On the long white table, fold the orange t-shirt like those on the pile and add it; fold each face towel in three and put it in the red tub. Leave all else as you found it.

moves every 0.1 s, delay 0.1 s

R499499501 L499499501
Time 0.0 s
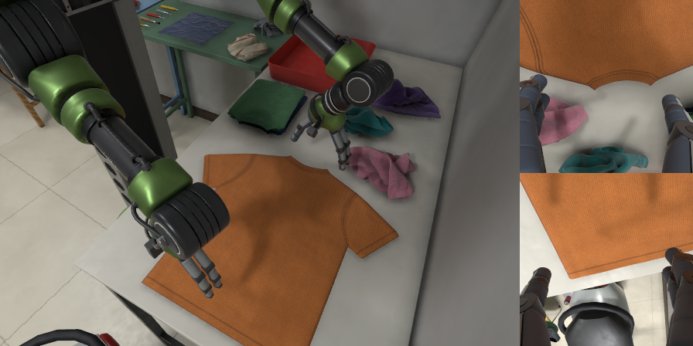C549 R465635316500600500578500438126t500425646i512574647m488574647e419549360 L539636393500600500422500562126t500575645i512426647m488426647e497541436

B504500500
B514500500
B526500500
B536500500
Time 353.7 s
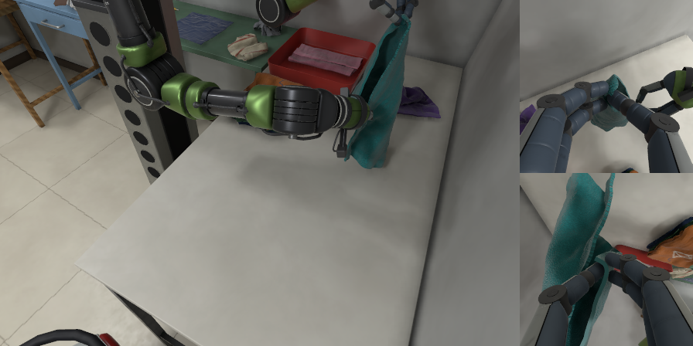C549 R552607390535565568407527523000t500491647i512507649m488508648e443591402 L568558407544574449418510444000t500510645i512494644m488495647e514580481

hold
hold
hold
hold
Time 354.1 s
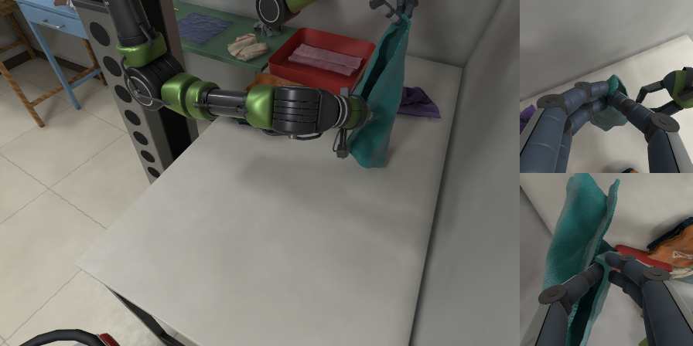C549 R552607390535565568407527523000t500491647i512507649m488508648e443591402 L568558407544574449418510444000t500510645i512494644m488495647e514580481

hold
hold
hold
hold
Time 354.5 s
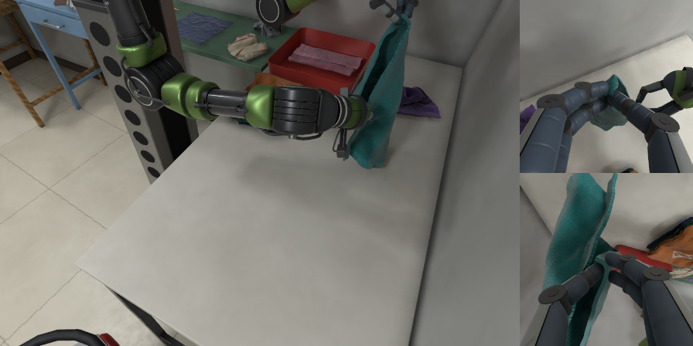C549 R552607390535565568407527523000t500491647i512507649m488508648e443591402 L568558407544574449418510444000t500510645i512494644m488495647e514580481

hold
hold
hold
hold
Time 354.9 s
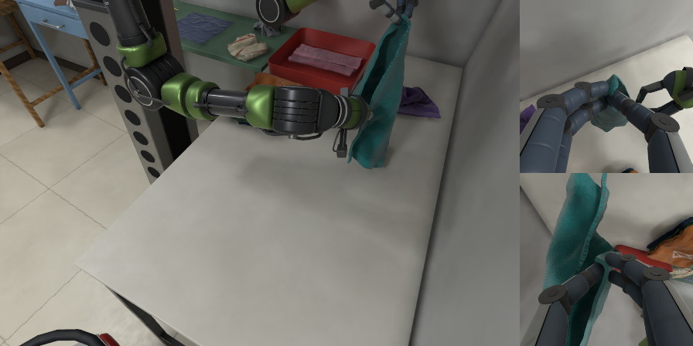C549 R552607390535565568407527523000t500491647i512507649m488508648e443591402 L568558407544574449418510444000t500510645i512494644m488495647e514580481

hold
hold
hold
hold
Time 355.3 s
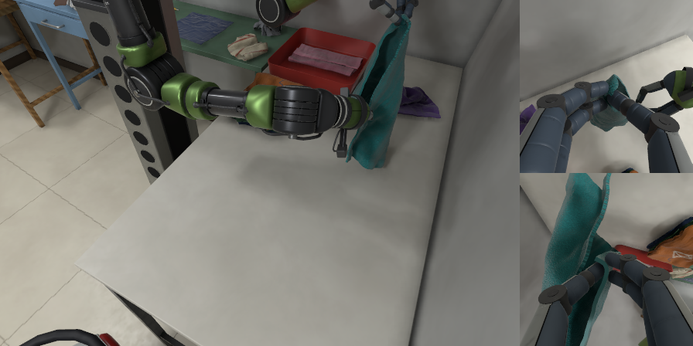C549 R552607390535565568407527523000t500491647i512507649m488508648e443591402 L568558407544574449418510444000t500510645i512494644m488495647e514580481

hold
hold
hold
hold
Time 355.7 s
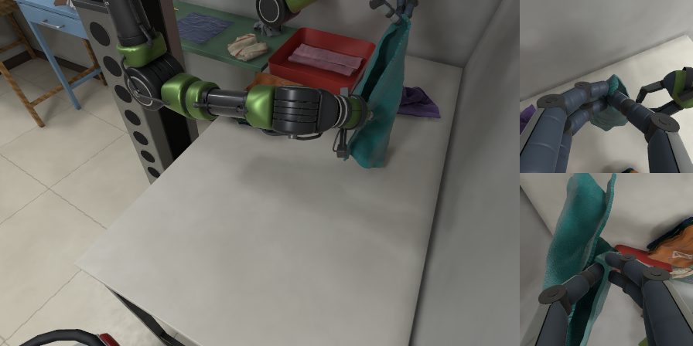C549 R552607390535565568407527523000t500491647i512507649m488508648e443591402 L568558407544574449418510444000t500510645i512494644m488495647e514580481

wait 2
R499498497499500500500 L500499500500498502500
R499497493497500501500 L501500499500496504500
R498495488495501501500 L502501497499493506500
R498493485493502502500 L502501496499491507500
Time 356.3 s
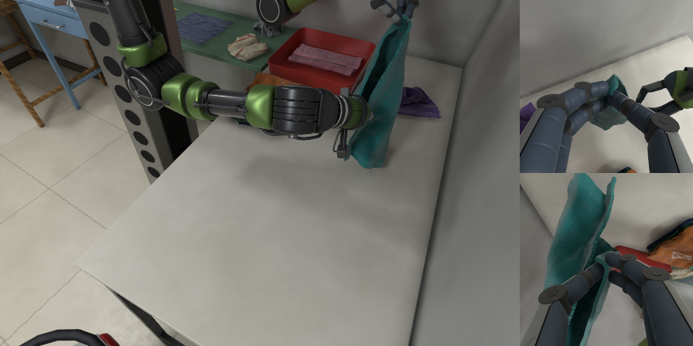C549 R552607389535566567406527523000t500491647i512507649m488508648e444591402 L568558406543575450419508442000t500510645i512494644m488495647e514580480

R497491482492502503500 L502501495498489509500
R496489479491502503500 L503501494498488510500
R496487475490503504500 L504503493498486511500
R496485472488503504500 L505503492498484512500
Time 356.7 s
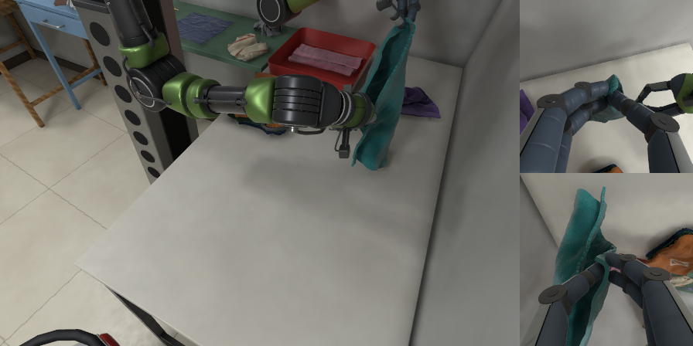C549 R551604382535572560406526522000t500491647i512507649m488508648e445590400 L569559404541578453426499432000t500510645i512494644m488495647e514579480

R496483470487504504500 L505503492498482513500
R496480470487503504500 L505503492498481513500
R496479470487504504500 L505503492498481512500
R497477470487504504500 L504503491498481512500
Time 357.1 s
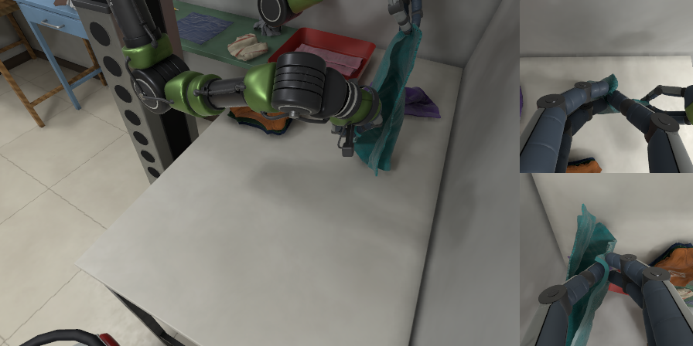C549 R550599372533581548406525522000t500491647i512507649m488508648e448590397 L571560402538583460442488419000t500510645i512494644m488495647e515578478

R497475470487504504500 L505503491498481511500
R498474471487504504500 L505503491498481511500
R499473472487504504500 L505503491499480511500
R500472474487504504500 L505504491499480511500
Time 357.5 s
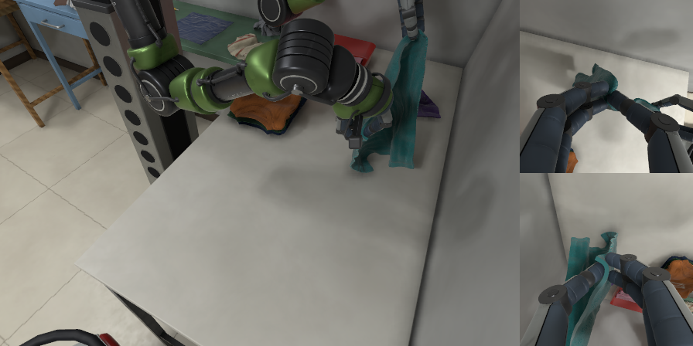C549 R549592362531589534406525523000t500491647i512507649m488508648e453588393 L573562399535587466463480409000t500510645i512494644m488495647e515577475

R500472475487504504500 L505504491500480510500
R501471477487504503500 L505503492499480510500
R502471478487504503500 L505503492500479509500
R502471480487504503500 L505503492500479509500
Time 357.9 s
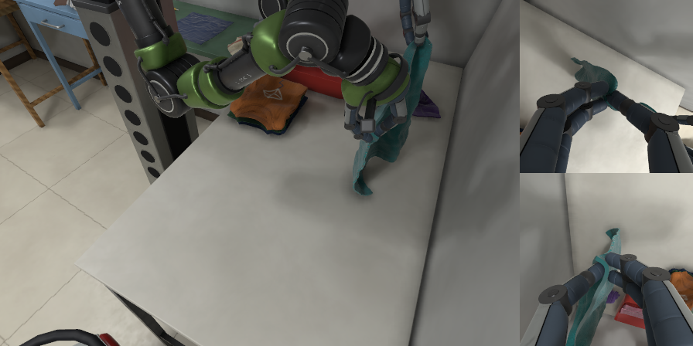C549 R550583353529594519406524524000t500491647i512507649m488508648e459585389 L575563395531591473487476404000t500510645i512494644m488495647e515576472

R503471481487504503500 L505503492500479508500
R504473483487504503500 L505503492500479508500
R504475485487504503500 L504503492500480507500
R504477487488503502500 L504503493501482506500
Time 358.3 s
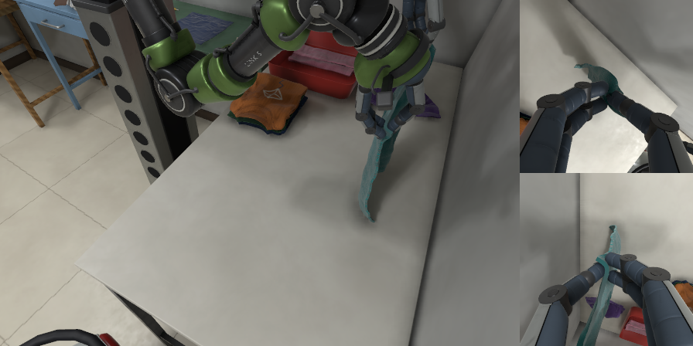C549 R551574346526596504406525525000t500491647i512507649m488508648e465582386 L577565393527594481512477404000t500510644i512494644m488495647e515574469

R504480490490503502500 L504502494501484505500
R504483492491503501500 L503501495501486504500
R503487494493503501500 L502501496501488503500
R502489496494502501500 L502501497500491502500
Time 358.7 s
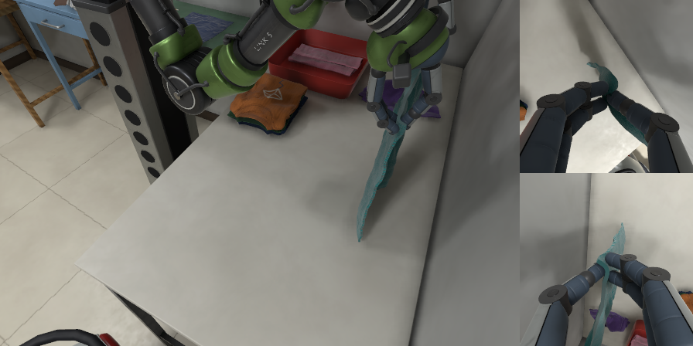C549 R552568342524597492407526525000t500491647i512507649m488508647e470579384 L578566390524596486531479407000t500509644i512494645m488495647e516571465

R501493498 L501500499500494501500
L500499500500497501500
R499498500
hold
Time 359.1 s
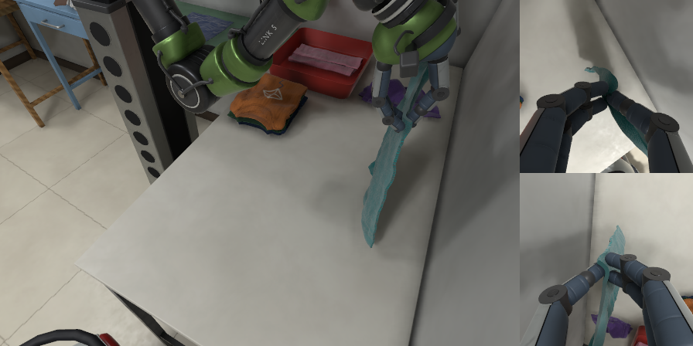C549 R553566341524596488407526525000t500491647i512507649m488508647e472578384 L578566389523597488538480409000t500509644i512494645m488495647e516570463

hold
hold
hold
hold
